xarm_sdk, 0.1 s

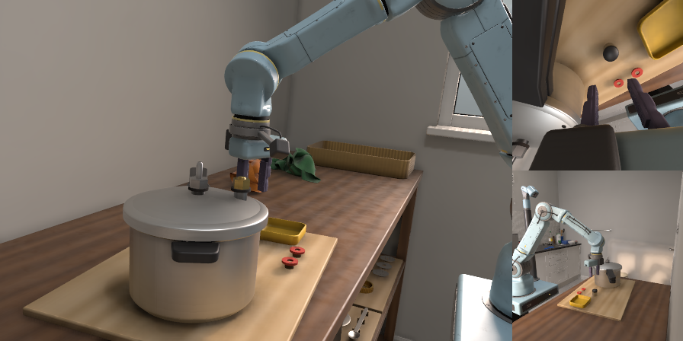R 545 161 141, 2 0 -100, -35 -94 -1, 40. Camera 220 852 335, 40 -89 -21, -90 -42 8
arm.set_servo_cartesian([545.3, 160.7, 140.6, -179.5, -0.9, -20.7])
arm.set_gripper_position(469)

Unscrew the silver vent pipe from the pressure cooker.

arm.set_servo_cartesian([547.5, 187.8, 183.6, -179.7, -0.4, -42.7])
